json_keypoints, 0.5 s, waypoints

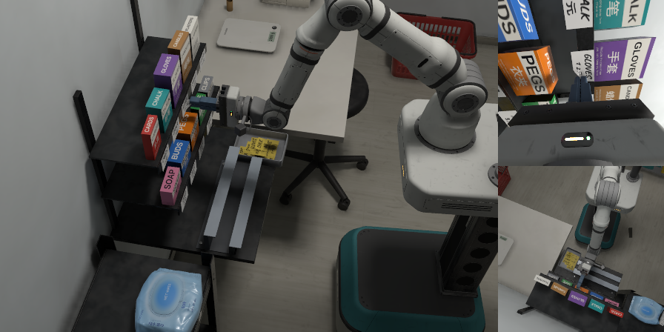R 743 17 303, 99 -10 0, 0 1 100, 0. Camera 487 1201 1446, 6 -65 -76, -100 -9 0
{"arm": {"points": [623.8, 29.4, 302.6, 743.2, 17.2, 292.8, 743.2, 17.3, 312.8]}}

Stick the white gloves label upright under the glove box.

{"arm": {"points": [630.9, 28.1, 303.5, 750.3, 15.7, 277.7, 750.2, 16.0, 329.7]}}
